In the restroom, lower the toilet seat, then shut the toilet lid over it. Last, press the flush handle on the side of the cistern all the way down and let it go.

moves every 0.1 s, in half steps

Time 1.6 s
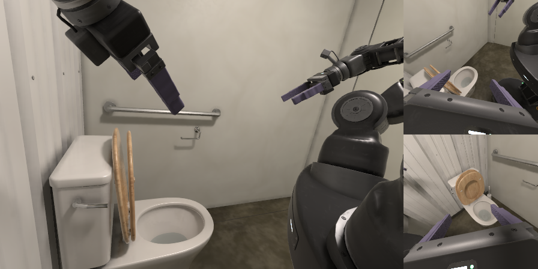C516 R582511430422562507511503599110e655460344 L481509340530560574574535442110e527462237

L500500500500500500460
L490490500497494503460
L474474497494486508460
L460458495491478511460
L451446496489472514460
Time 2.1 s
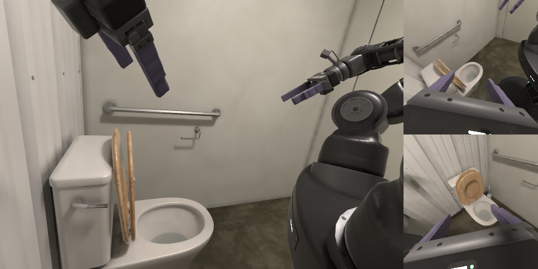C516 R582511430422562507511503599110e655460344 L475502339516565574578537450084e532457240

L449442499487470515460
L449440505489468517460
L452442515489468517466
L454442524487468515500
L455448538489468514500
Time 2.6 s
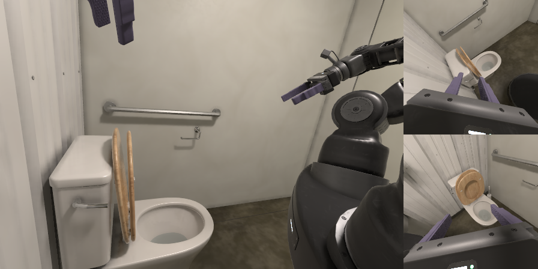C516 R582511430422562507511503599110e655460344 L462487341487573567584544468044e543445252

L454458553489466514500
L456474572487468513500
L457494586490470510500
L461518595492474506500
L465538593495478503500
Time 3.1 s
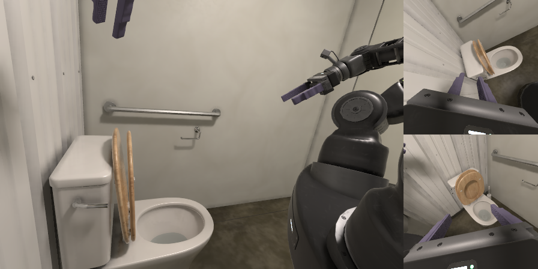C516 R582512430422562507511503599110e655460344 L450484365462578550586549488037e549436285

L470554587497482497500
L476566579499486494500
L481576573501486493500
L484582567502488491500
L487586562505488488500
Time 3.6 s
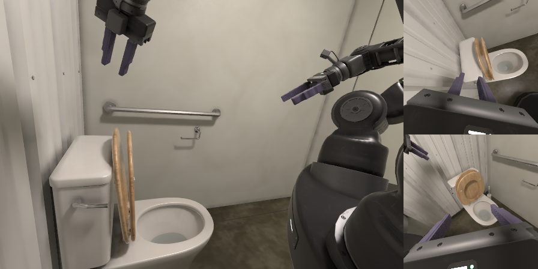C516 R582512430422562507511503599110e655460344 L444505386462582544591542500037e543442312

L491588558506488487500
L494590555506488487500
L496594549507488485500
L500596544510488482500e469544544
L502598541511488480500
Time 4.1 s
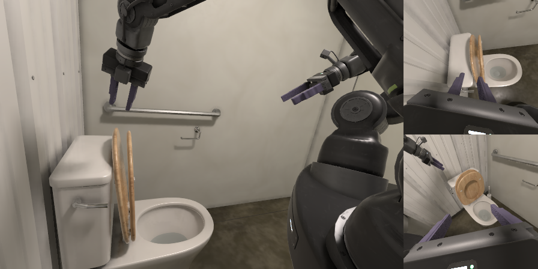C516 R582512430422562507511503599110e655460344 L443532401470585545596527513037e534454326

R501498498 L507598539509486479500
L509598536511484478500
L512598533512484476500
L511596530513482475500
L512584523513484477500
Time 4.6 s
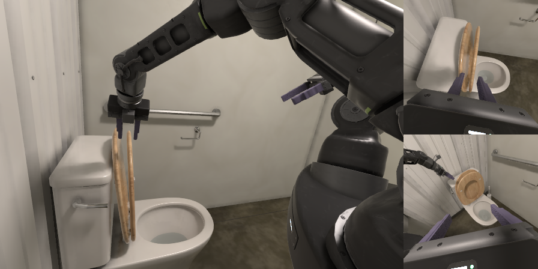C516 R582511431422562507511503599110e655460344 L445557410481586548596505528037e524468334

L512564517511486483500
L510538510507490488500
L503514503
hold
hold
hold
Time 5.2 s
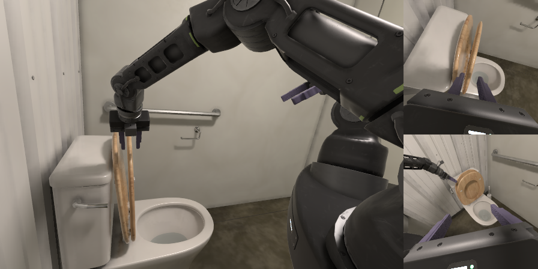C516 R582511431422562507511503599110e655460344 L447567413486584552593494535037e520474335

hold
hold
L501496496
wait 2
L502500501
L498516512
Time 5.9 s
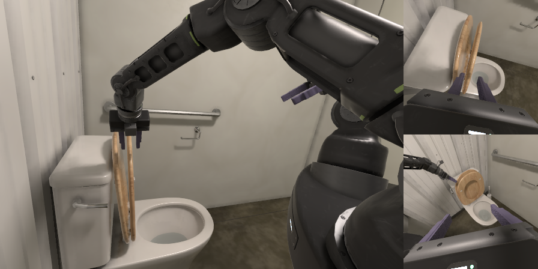C516 R582511431422562507511503599110e655460344 L447567413486584552593494535037e520473335

L495534522
L494546526
L493546528502500501479
L495540525
L499532520
